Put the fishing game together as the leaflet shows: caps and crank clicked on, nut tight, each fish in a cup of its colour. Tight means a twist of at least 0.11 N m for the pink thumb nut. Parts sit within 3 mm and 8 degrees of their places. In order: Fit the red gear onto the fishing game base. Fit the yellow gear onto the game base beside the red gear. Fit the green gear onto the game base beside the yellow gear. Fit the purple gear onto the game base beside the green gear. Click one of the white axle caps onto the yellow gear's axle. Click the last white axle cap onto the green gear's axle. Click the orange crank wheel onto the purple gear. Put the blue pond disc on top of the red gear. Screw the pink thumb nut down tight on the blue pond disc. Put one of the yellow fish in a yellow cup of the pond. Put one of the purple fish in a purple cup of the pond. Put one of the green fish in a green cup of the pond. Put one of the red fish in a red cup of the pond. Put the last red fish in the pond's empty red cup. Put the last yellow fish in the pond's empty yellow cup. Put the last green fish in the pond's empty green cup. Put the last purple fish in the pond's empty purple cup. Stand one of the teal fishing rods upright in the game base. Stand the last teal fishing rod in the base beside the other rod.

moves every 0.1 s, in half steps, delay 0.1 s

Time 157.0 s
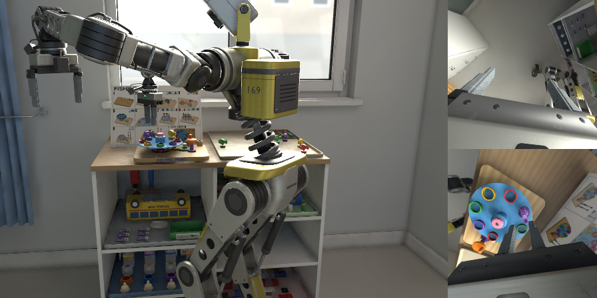C514 R425575665500600500426500567027e496521663 L388537517500600500563500577110e435496464

R613492531498556499500
R620510531498560499500
R622520532499562497500
R623526533499562497500
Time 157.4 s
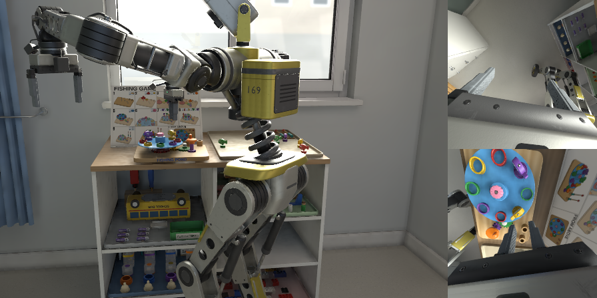C514 R450574672499600500460500592027e519521678 L388537517500600500563500577110e435496464

R626530532499564497500
R625534534498562499500
R619536532500560500500
R611538530501556498500
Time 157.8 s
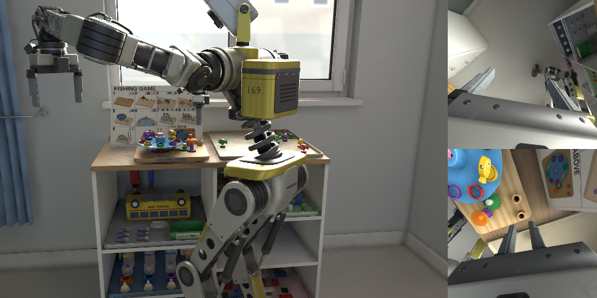C514 R477581679499600500506500600027e546523683 L388537517500600500563500577110e435496464

R600542525499550497500
R582544521498540499500
R559546516500530500500
R534542510500518500500
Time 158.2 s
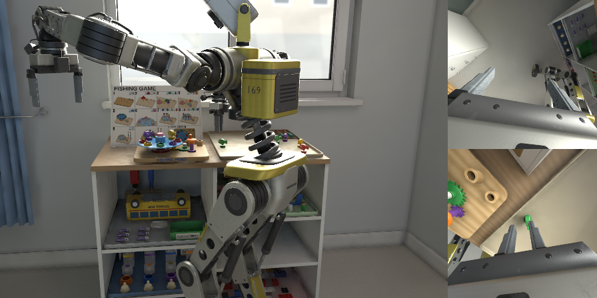C514 R497590684500600500540500592027e567524681 L388537517500600500563500577110e435496464

R514532504
R504518500
R500508500
hold
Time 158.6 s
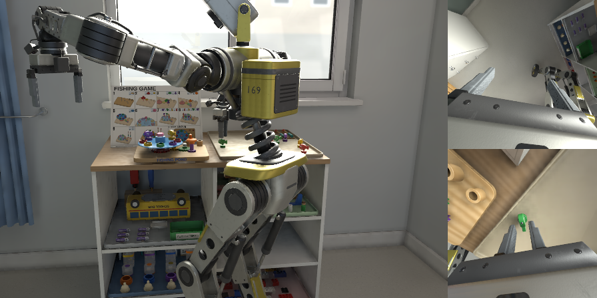C514 R500596685500600500545500590027e570525680 L388537517500600500563500577110e435496464

hold
hold
R500506500
R500514500
R500524500
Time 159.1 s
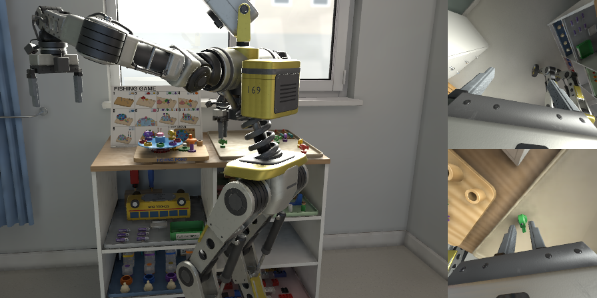C514 R500597685500600500544500590027e570525680 L388537517500600500563500577110e435496464

R500530500
R500526500
R500516500
Re496494502
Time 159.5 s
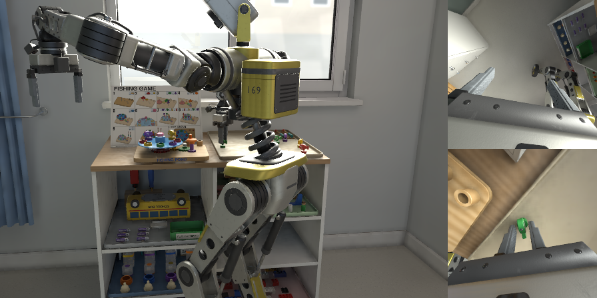C514 R500602685500600500544500590027e569527680 L388537517500600500563500577110e435496464

hold
hold
hold
R500500500500500500473
hold
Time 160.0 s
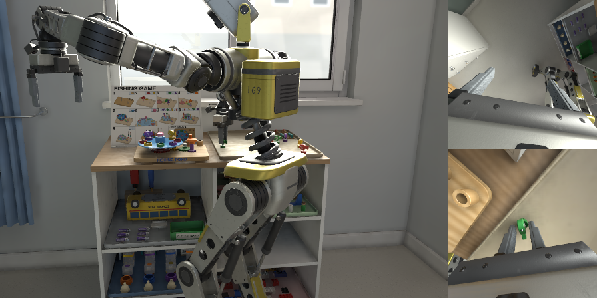C514 R500603685500600500544500590027e568526680 L388537517500600500563500577110e435497464

hold
hold
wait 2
R498488499
R494472498500498500500
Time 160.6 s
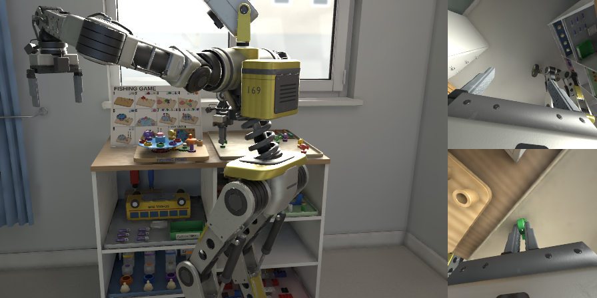C514 R500603685500600500544500590011e568526680 L388537517500600500563500577110e435497464

R473456495501494498500
R445444489500486500500
R420442485500480500500
R404446480500476500500
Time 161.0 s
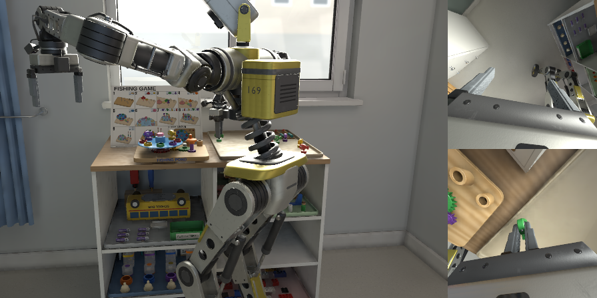C514 R493594684500600500539500592011e564525681 L388537517500600500563500577110e435497464

R390448476500472500500
R386452475500470500500
R382456473500470500500
R382460473500470500500
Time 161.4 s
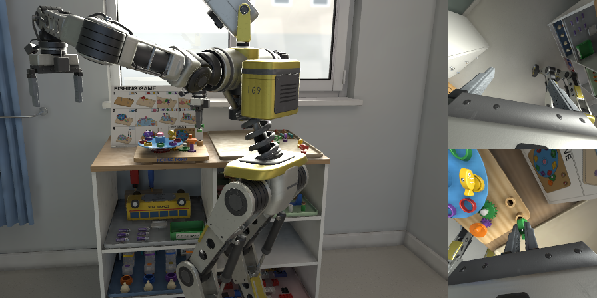C514 R470582679500600500520500598011e542525683 L388537517500600500563500577110e435497464

R384468474500470500500
R389476477501472503500
R397496480501474503500
R410516481502476501500
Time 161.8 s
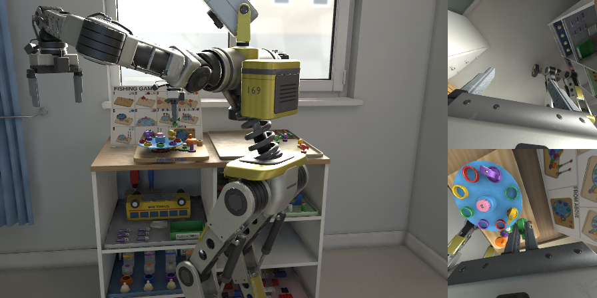C514 R445575673501600499497501600011e517522677 L388537517500600500563500577110e435497464

R445540489502486501500
R478554498
R496548502
R501528503
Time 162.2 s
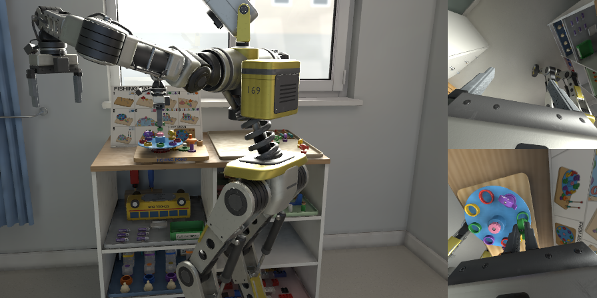C514 R432582670501600500486501599011e504525669 L388537517500600500563500577110e435497464

R502514501500498500500
hold
hold
hold
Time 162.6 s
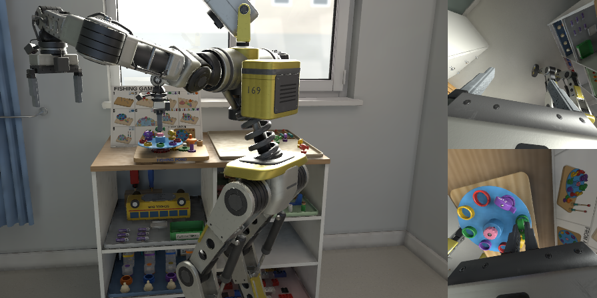C514 R432586670500600500485500599011e504527669 L388537517500600500563500577110e435497464

hold
R500500500501502503500
R501502498
R503506499
R502508501
R500512500
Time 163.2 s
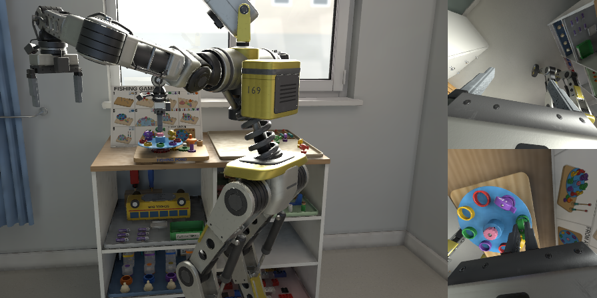C514 R432586670499600500486500599011e505527670 L388537517500600500563500577110e435497464

R500516500
R500512500
R500508500
hold
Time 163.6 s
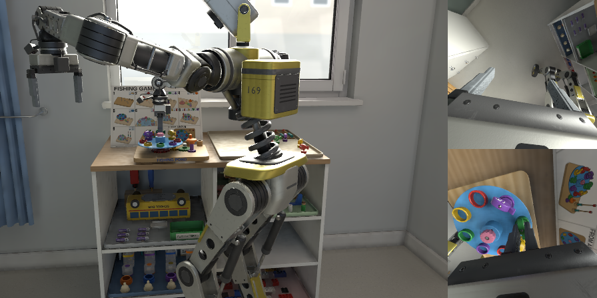C514 R432589670499600500486500599011e505528669 L388537517500600500563500577110e435497464

hold
hold
R500500500500500500516
hold
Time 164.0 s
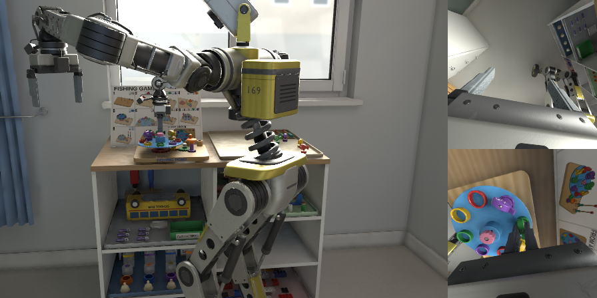C514 R432590670499600500486500599011e505528669 L388537517500600500563500577110e435497464

hold
hold
R500492500
R500480500
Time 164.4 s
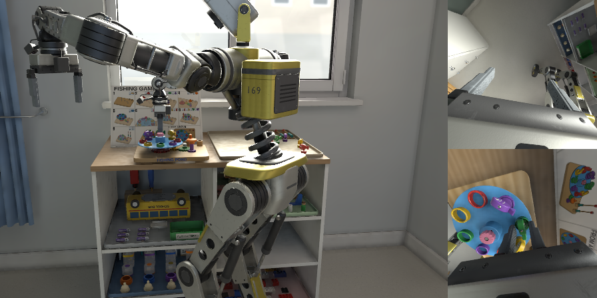C514 R432590670499600500486500599027e505528669 L388537517500600500563500577110e435497464

R512464503
R541454507500498500500
R570458513500494500500
R597472519500492500500
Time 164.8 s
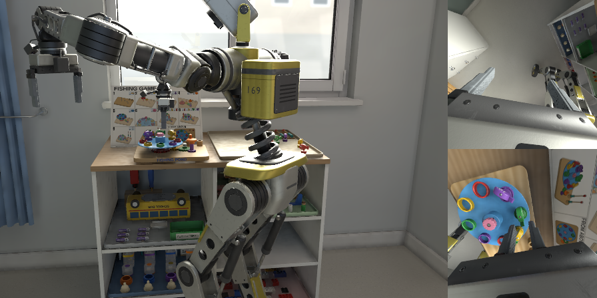C514 R438581671499600500485500599027e509525673 L388537517500600500563500577110e435497464

R613486519498492499500
R622496520499492497500
R625504522499490497500
R630508523498490499500e626486513
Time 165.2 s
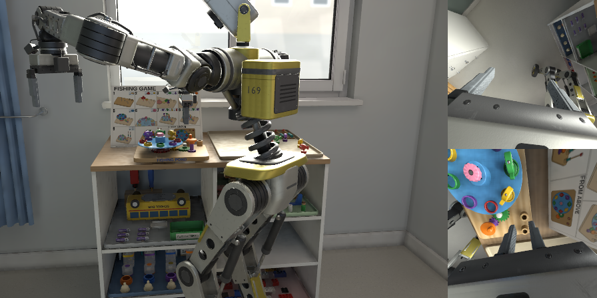C514 R463579676499600501478499598027e532524682 L388537517500600500563500577110e435497464

R632510524498490499500e629486501
R632510524498490499500
R633512522499490497500
R633512522501490498500
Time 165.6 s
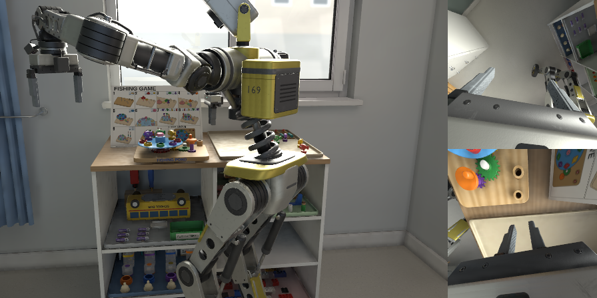C514 R491581681499600500471500596027e560521682 L388537517500600500563500577110e435496464

R633512525501490498500
R633512525498490499500
R628512522498490499500
R624514521499490497500
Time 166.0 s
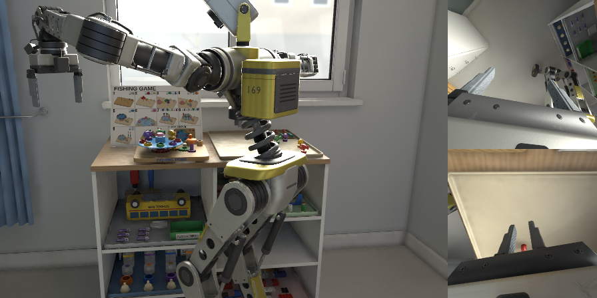C514 R521583687499600500464500593027e587516672 L388537517500600500563500577110e435496464

R618520520499490497500
R609526519500492500500e557480439
R588532518500494500500
R562538513501496498500
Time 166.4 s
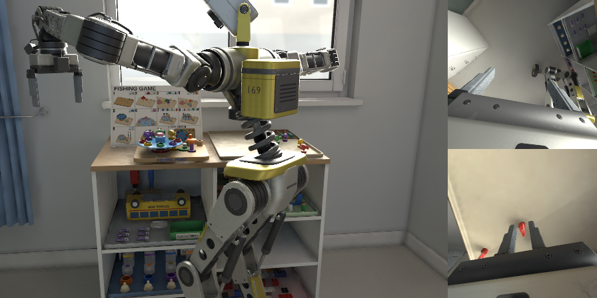C514 R545588691499600500458500591027e604510658 L388537517500600500563500577110e435496464

R539538506
R517528503500498500500
R504518500
R498508499
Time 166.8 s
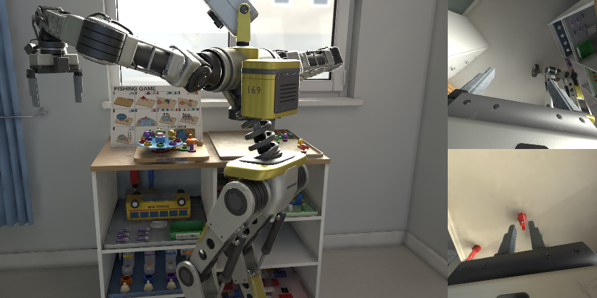C514 R552595692500600500456500590027e606509655 L388537517500600500563500577110e435496464

hold
hold
R500506500500502500500
R500516500
R499526502500502500500
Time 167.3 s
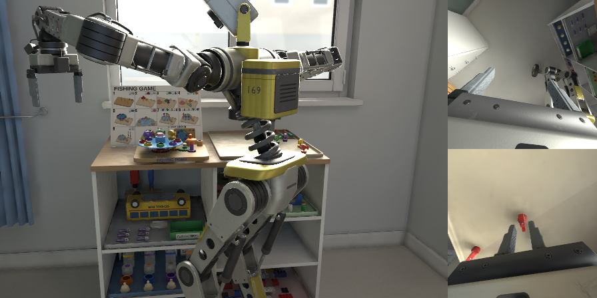C514 R552596692500600500456500590027e605509656 L388537517500600500563500577110e435496464

R499530502500504500500
R498524499
R498514499
R500506500
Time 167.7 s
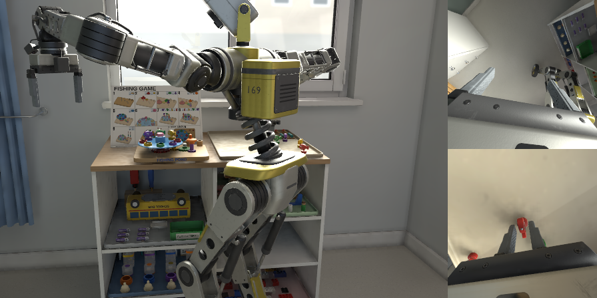C514 R552602692500600500458500591027e604510658 L388537517500600500563500577110e435496464

hold
hold
R500500500500500500473
hold
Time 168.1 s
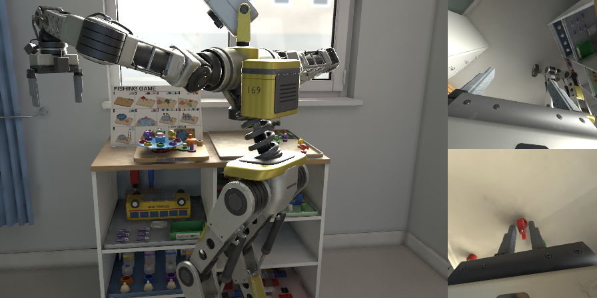C514 R552603692500600500458500591027e603510658 L388537517500600500563500577110e435496464

hold
hold
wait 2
R498488499
R495474497500504500500
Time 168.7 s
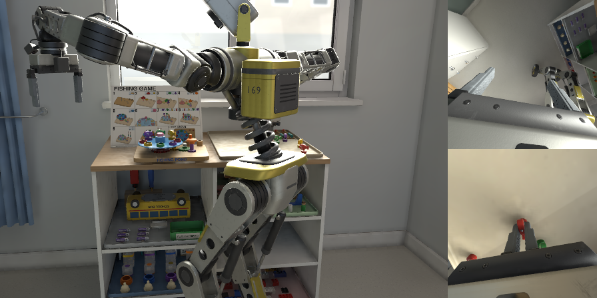C514 R552602692500600500458500591011e603510658 L388537517500600500563500577110e435496464

R473460490500516500500
R448452481500528500500
R424452474500538500500
R407456467500548500500
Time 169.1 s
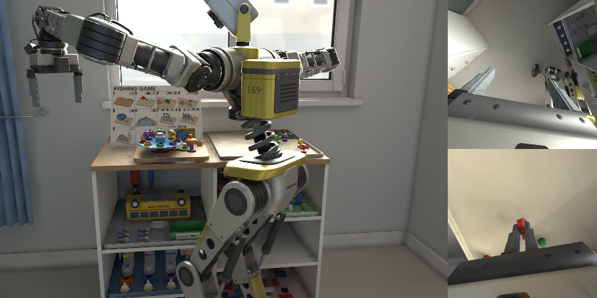C514 R544593689500600500473500596011e604510658 L388537517500600500563500577110e435496464

R396462463500556500500
R388466460500560500500
R385470458500562500500
R385472458500562500500
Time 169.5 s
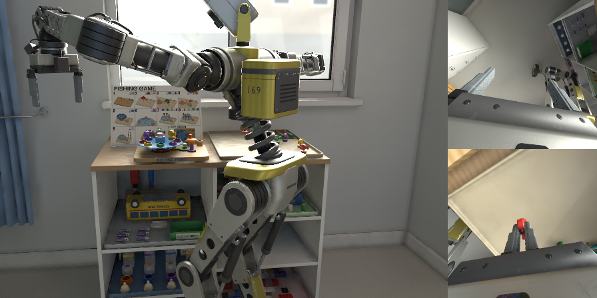C514 R521585681500600500514499599011e593515668 L388537517500600500563500577110e435496464

R383472457499564502500e392522555
R383472457499564502500e383514547
R386474459500562500500e378510536
R388478460500560500500e378510525
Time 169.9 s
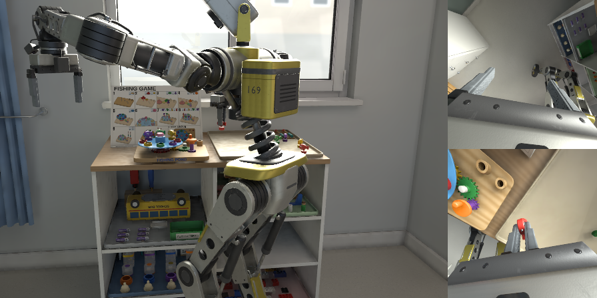C514 R495579671500600500558500582011e570520680 L388537517500600500563500577110e435496464

R390480461500560500500e380504514
R394484462500558500500
R399488462501556503500
R402494464501552503500
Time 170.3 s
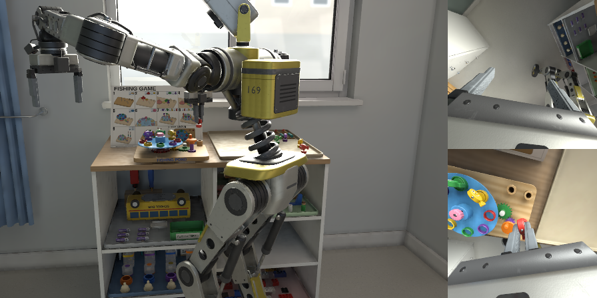C514 R471575663501600500587499549011e543521684 L388537517500600500563500577110e435497464

R409508468499548502500
R421524472500542500500
R452542482502526501500
R483550494501510503500
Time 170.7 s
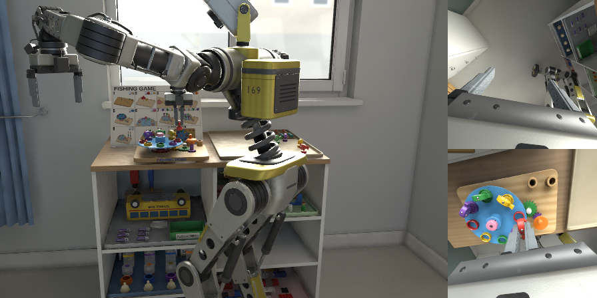C514 R453578656501600500599499517011e522523679 L388537517500600500563500577110e435497464

R498542499
R502526501
R500512500500500500500
hold
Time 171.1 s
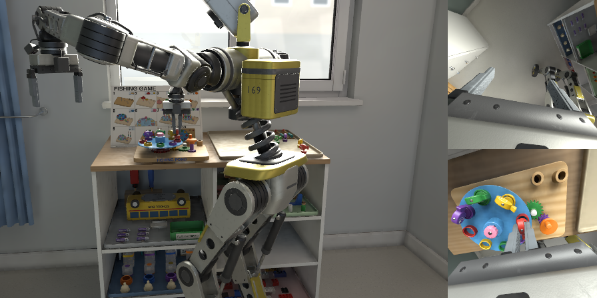C514 R452585655500600500599500515011e520527678 L388537517500600500563500577110e435497464

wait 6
R502502501502502501500
hold
R501504498
R500508500501500498500
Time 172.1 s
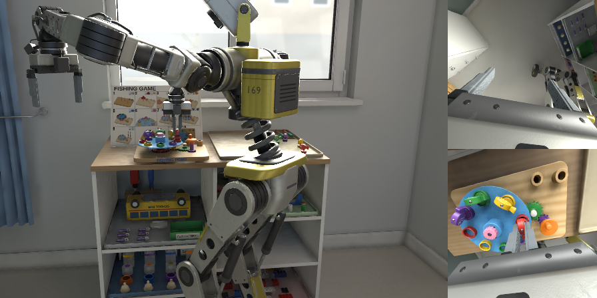C514 R452586656499600501599501514011e521528678 L388537517500600500563500577110e435497464

R500514500
R500516500
R500514500
R500508500
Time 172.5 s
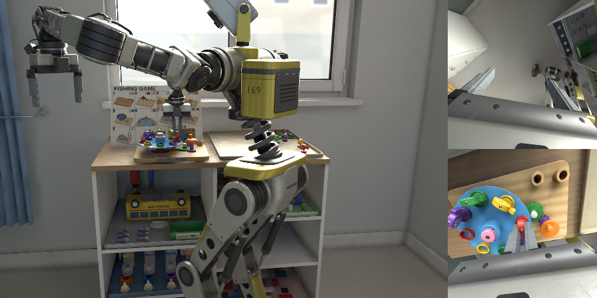C514 R452588655500600501599500514011e520529678 L388537517500600500563500577110e435497464

hold
hold
R500500500500500500516
hold
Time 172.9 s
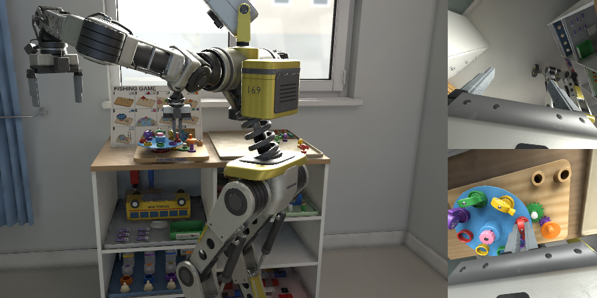C514 R452589655500600501599500514011e520529677 L388537517500600500563500577110e435497464

hold
hold
R500498500
R500488500
R500472500
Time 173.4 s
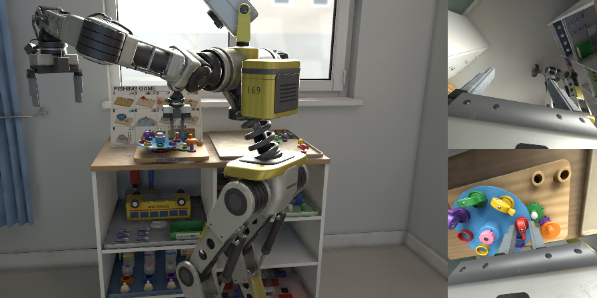C514 R452589656500600501599500514027e520529677 L388537517500600500563500577110e435497464

R504448500500502500500
R513430501500508500500
R544434509499522502500
R579452514499538502500
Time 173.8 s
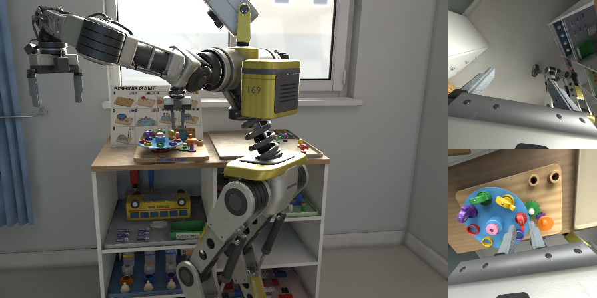C514 R453579656500600501599500511027e522525679 L388537517500600500563500577110e435497464

R601472519500548500500
R611486518500554500500
R618500520499558502500e623486507
R622508520499560502500
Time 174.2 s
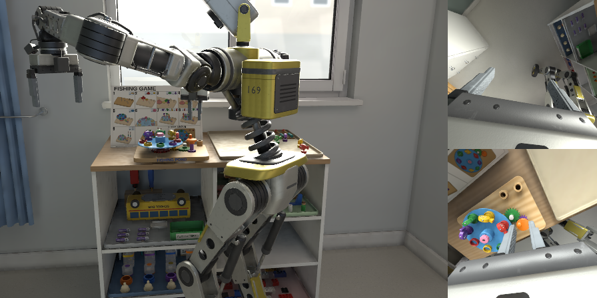C514 R474571659499600502597502478027e542522683 L388537517500600500563500577110e435497464

R625512522499560502500
R626516521499562502500
R628518519499562502500
R628518519499562502500
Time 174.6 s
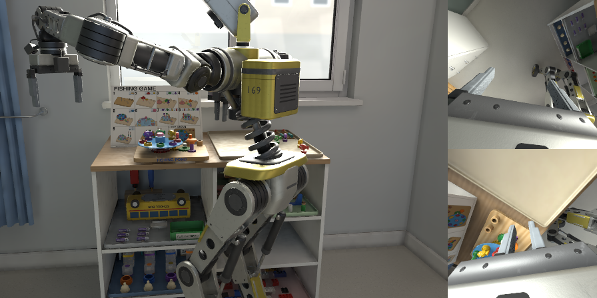C514 R501574664497600502577504436027e573519679 L388537517500600500563500577110e435497464

R629518517497562501500
R630518516497562501500
R630516511499562502500e602458380
R629516506499562502500e589458370
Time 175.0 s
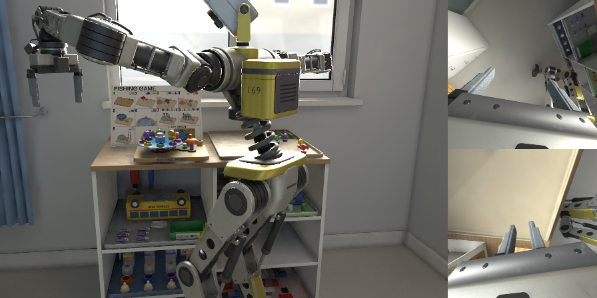C514 R525577668496600502545504411027e602511660 L388537517500600500563500577110e435497464

R628516500498562503500e569462364
R629516494498562503500e548464364
R628518484499560502500e532470367
R624520476499558502500e518476374
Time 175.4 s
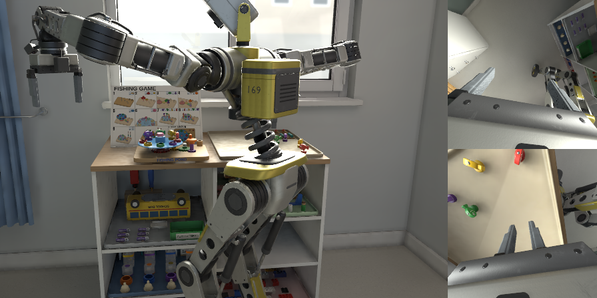C514 R557581668495600503493503400027e618502631 L388537517500600500563500577110e435497464

R610526475498552503500e505482402
R594532479496544502500e494458446
R566540485497532501500e486446500
R541544491500520500500e487458525
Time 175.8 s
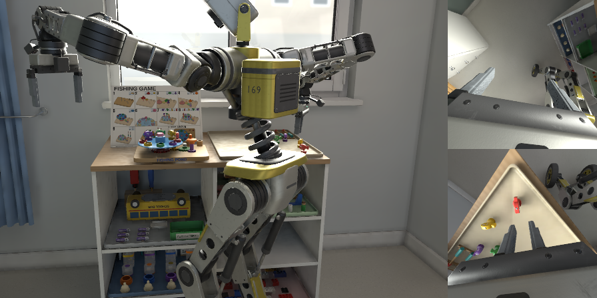C514 R581587663494600504455500411027e619496610 L388537517500600500563500577110e435496464

R519536496500510500500e491480532
R506524499e495492530
hold
hold
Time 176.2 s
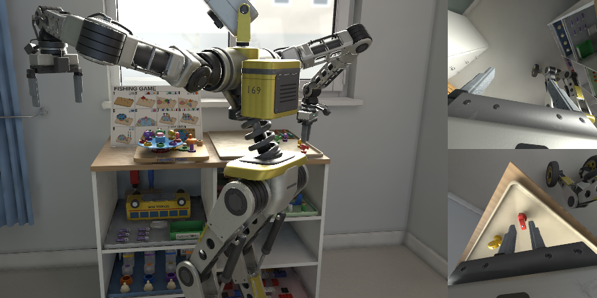C514 R587595662494600504446500416027e617490616 L388537517500600500563500577110e435497464

R498500499
hold
R500502500
R499508502
R499516502
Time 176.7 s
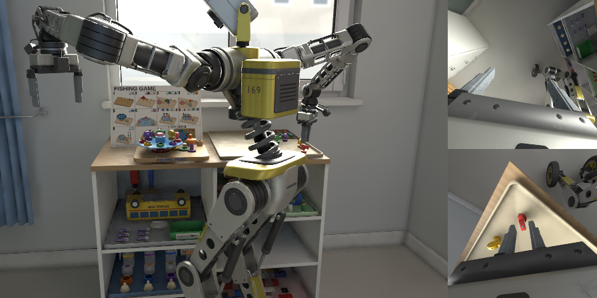C514 R587596662494600504446500416027e617490616 L388537517500600500563500577110e435496464

R497524501
R497530501500502500500
R499526502
R499516502
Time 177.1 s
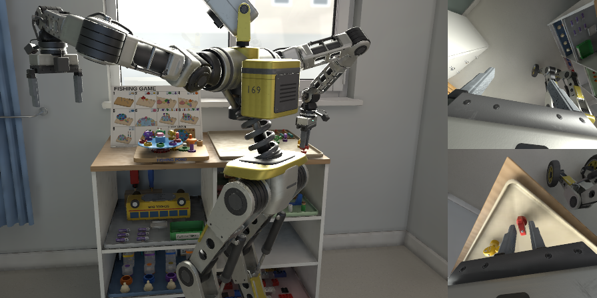C514 R586601662494600504445500416027e618493620 L388537517500600500563500577110e435496464

hold
hold
R500500500500500500473
hold
